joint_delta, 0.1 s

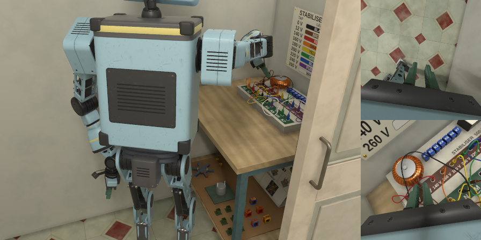R joints 89 31 -98 47 -120 85 -70, 605 -456 942, 3 -56 -83, -100 -5 0, 10. L joints 31 25 -123 62 30 -40 33, 34 288 474, -15 21 -97, 88 47 -4, 20. Torso joints 510. Base. Camera -1139 -349 1682, 84 18 -52, 20 -98 -2

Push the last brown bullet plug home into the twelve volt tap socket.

R512516500553500526525490 B500500500
